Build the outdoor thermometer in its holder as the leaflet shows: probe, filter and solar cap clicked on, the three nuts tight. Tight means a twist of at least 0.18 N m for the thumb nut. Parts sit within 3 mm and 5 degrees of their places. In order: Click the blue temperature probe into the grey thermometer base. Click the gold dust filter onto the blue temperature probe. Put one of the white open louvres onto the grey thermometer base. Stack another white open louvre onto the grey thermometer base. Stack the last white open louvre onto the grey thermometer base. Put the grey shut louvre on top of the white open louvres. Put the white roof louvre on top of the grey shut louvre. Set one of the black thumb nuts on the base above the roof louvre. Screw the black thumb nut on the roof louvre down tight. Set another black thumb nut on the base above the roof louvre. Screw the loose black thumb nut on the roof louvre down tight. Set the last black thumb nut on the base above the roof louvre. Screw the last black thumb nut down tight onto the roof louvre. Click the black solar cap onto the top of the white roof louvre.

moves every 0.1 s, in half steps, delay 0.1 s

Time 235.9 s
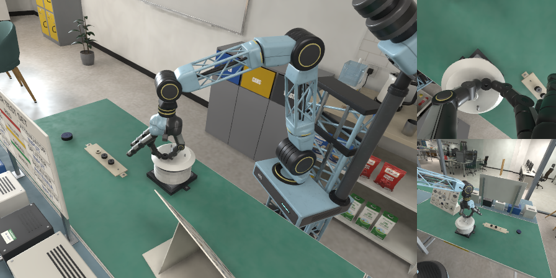C535 R480673466500600500400500506018t500478676i530620661m500519678r470620661e587570492

R498500500500536500500i500492506m500465482r500491507
R500500500500536500500i500492506r500492506
R500500500500536500500i500492505r500492505
R500500500500536500500i500492505
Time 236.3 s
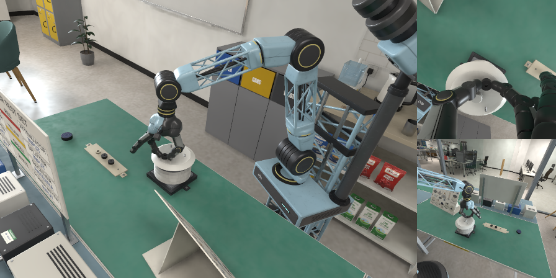C535 R480673466500600500405500532017t500478676i530611668m500519678r470610669e587570491

R500500500500536500500i500492505r500496503
R500500500498536500500i500492505r500494504
R500500500498536500500i500492505r500495503
R500500500500536500500i500493503r500500499
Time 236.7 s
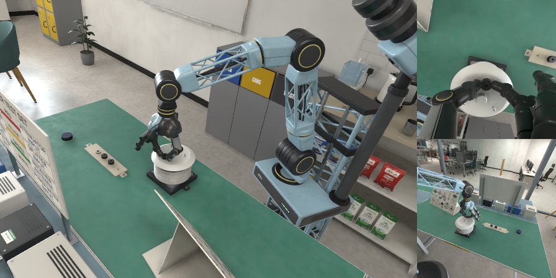C535 R480673466500600500418500557017t500478676i530601674m500519678r470603673e588570491

R500500500500536500500r500501499
R500500500500536500500t500525489i500497501r500498501
R500500500500534500500i500498501r500495503
R500500500500520500500
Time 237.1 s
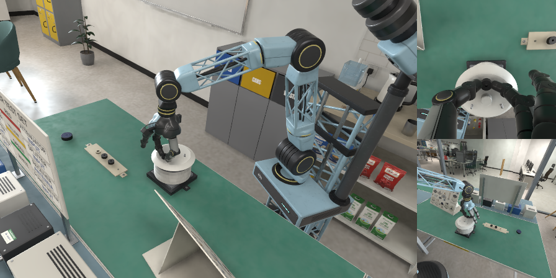C535 R480673466500600500436500577014t500480675i530596676m500517677r470601674e588570490

hold
Rr500499500
hold
R500500502500504500500r500499500
R500500502500516500500m500465482r500498501
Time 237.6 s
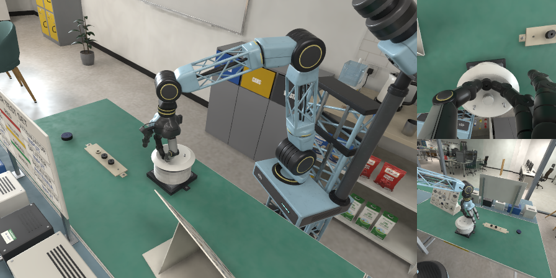C535 R480673466500600500439500579016t500479675i530595676m500518677r470598675e588570490

R500500502500528500500
R500500500500534500500r500497501
R500500500500536500500
R500500500500536500500
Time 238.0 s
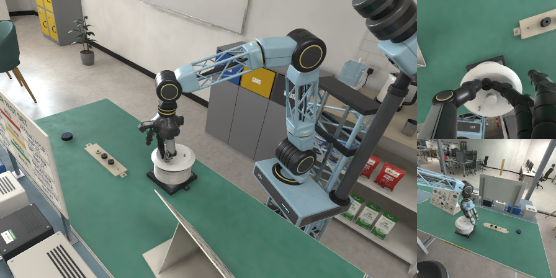C535 R480673466500600500458500591017t500479676i530595676m500519678r470595676e588570490

R500500502500536500500
R502500502498536500500
R502500502498536498500
R502500500500536498500
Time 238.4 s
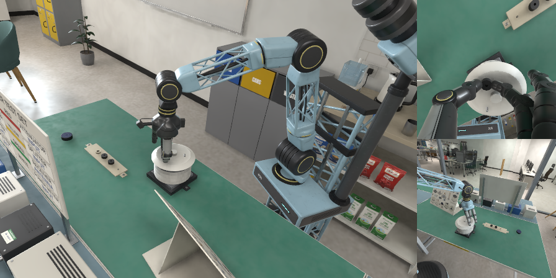C535 R480673466500600500484500599017t500479676i530595676m500519678r470595676e588570489

R500502500500536500500
R502500500500536500500
R502500500500536500500
R502500500500536500500
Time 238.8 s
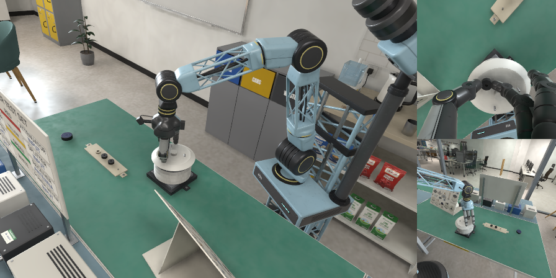C535 R480673466500600500510500600017t500479676i530595676m500519678r470595676e589570488

R502500502498538500500
R502500500498538498500
R502500500500534498500
R502500500500522500500
